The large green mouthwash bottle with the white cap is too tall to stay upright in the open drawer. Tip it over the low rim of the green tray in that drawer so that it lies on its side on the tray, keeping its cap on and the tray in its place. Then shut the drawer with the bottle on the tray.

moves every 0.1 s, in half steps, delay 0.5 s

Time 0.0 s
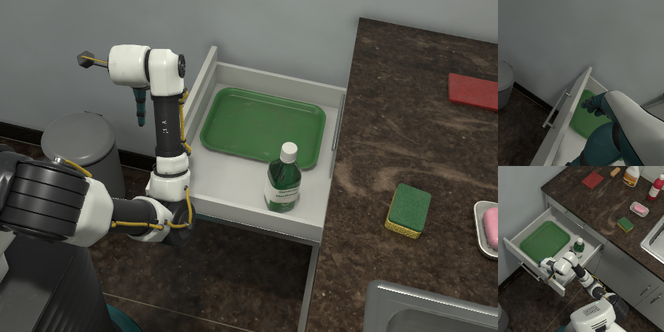C550 R454705456500600500523500597096t515488623i521606624m504606625r487607622l472604602e468718386

R498496499
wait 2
R496498498503498499500
R496500498504496500500
R497500496505494503500
R497500496505492503500
R497500496507492503500
R494500495509490504500
R492500494509490504500
R491498491510488507500
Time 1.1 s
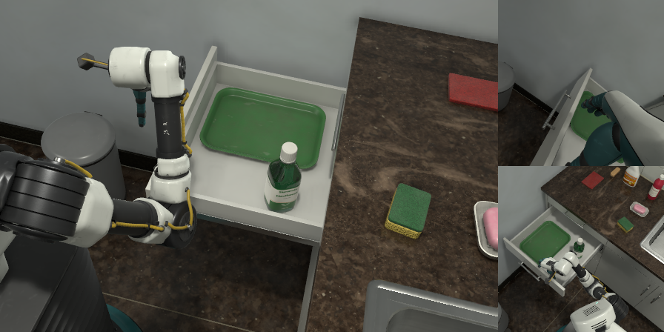C550 R453706456500600502521498598096t515488623i521606624m504606625r487607622l472604602e469718385

R487496490511486510500
R484496486511484514500
R482494483510484516500
R478492476509484518500
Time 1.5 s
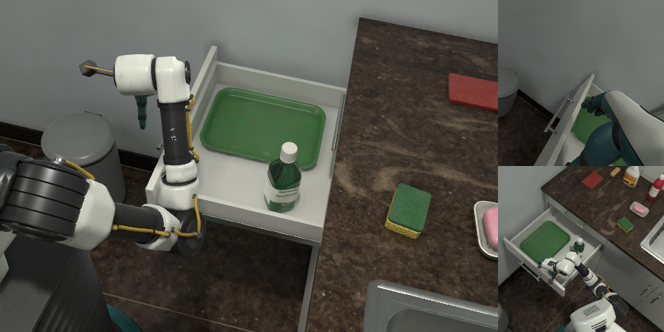C550 R453706455497600507515494599096t515488623i521606624m504606625r487607622l472604602e473718381

R472488474510484520500
R470484470509484524500
R470478466507484528500
R467472462506484534500
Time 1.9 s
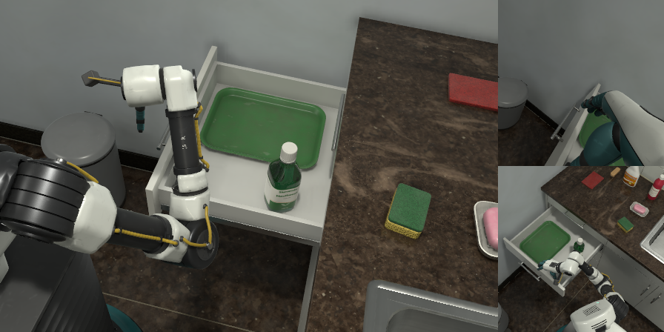C550 R450706454489598513506487599096t515488623i521606624m504606625r487607622l472604602e479717373

R466466460505486537500
R467460458501488540500
R467452458499490544500
R469446461496492547500
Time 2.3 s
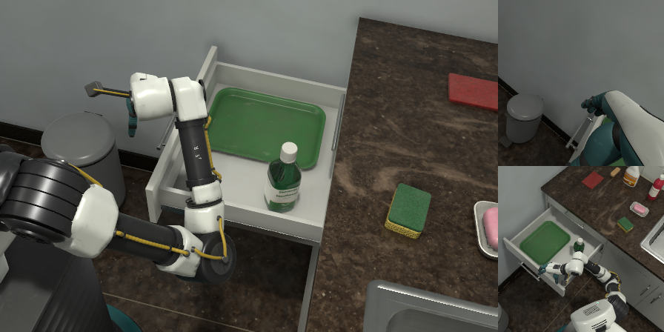C550 R445704448473595518497481598096t515488623i521606624m504606625r487607622l472604602e488713364

R472438465492496549500
R479432470489500552500
R486428478488506554500
R493426490483510556500
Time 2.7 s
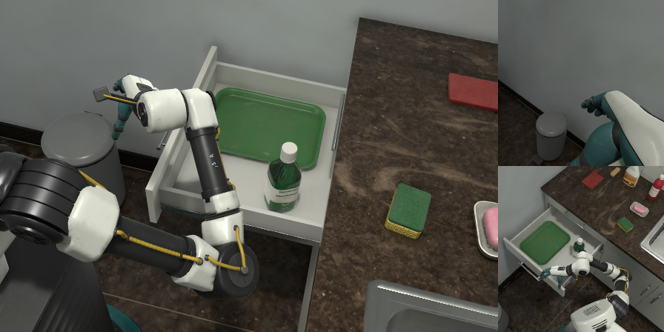C550 R437697440447584516493477597096t515488623i521606624m504606625r487607622l472604602e497705352

R503426504480516557500
R512430517478522556500
R521438530475526554500e523408484
R531448543471532553500e515422496
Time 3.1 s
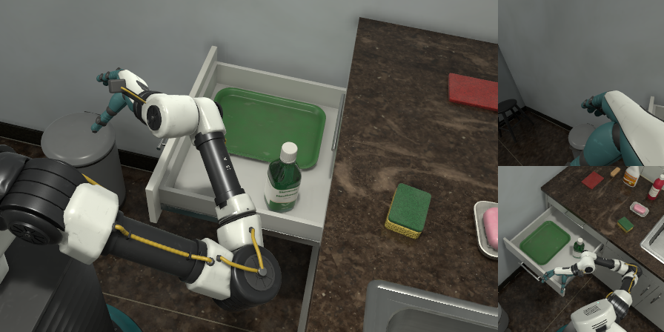C550 R432683433422561511499481598096t515488623i521606624m504606625r487607622l472604602e506692343

R539460554470538550500e512424503
R547474560467542547500
R555492566465546541500
R565510568465550537500e502418523
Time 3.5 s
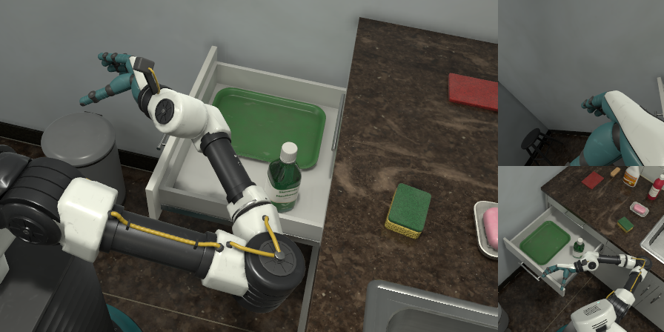C550 R433668434406529516516498599096t515488623i521606624m504606625r487607622l472604602e513674336

R571528566463554531500
R577544558461558526500
R579556548462560520500
R581568535464560512500
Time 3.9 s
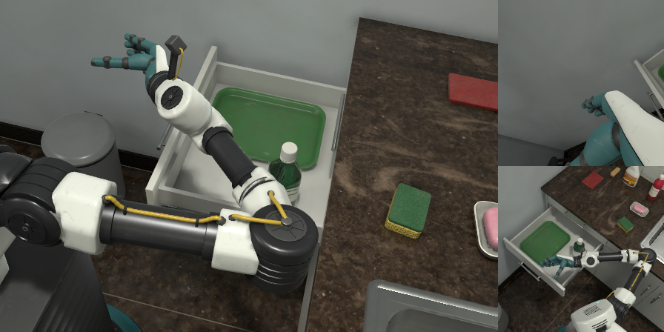C550 R443660446407502538537528589096t515488623i521606624m504606625r487607622l472604602e516656337

R582574523464560505500
R583576508462558500500
R582576494462558496500
R578572479465556490500
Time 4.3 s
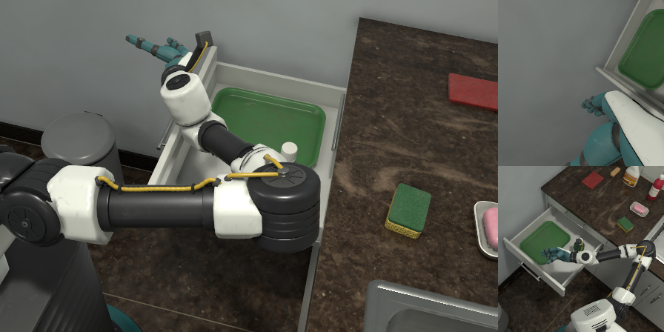C550 R459667460428498570556558559096t515488623i521606624m504606625r487607622l472604602e515639343

R574568468467554487500
R569560457466550482500
R565552451468548479500
R557540445470544475500
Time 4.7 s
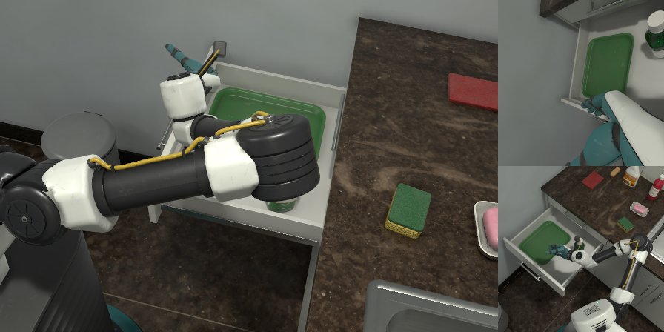C550 R478683464462517591569570516096t515488623i521606624m504606625r487607622l472604602e513626353

R551530442471542473500
R548520441472538474500
R540512443475532473500
R534506445477528474500
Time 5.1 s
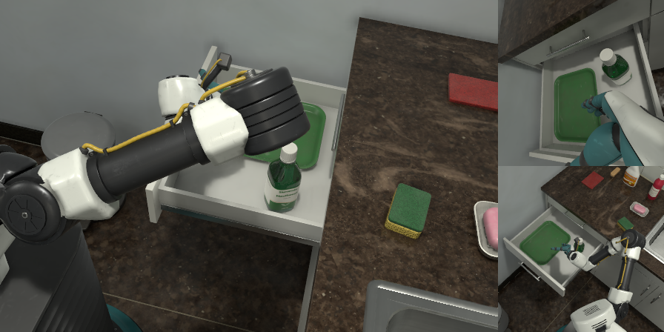C550 R495698458499540592574562474096t515488623i521606624m504606625r487607622l472604602e508617365

R526500448480526473500
R522494453481522475500
R517490459482518476500
R512488464485516480500
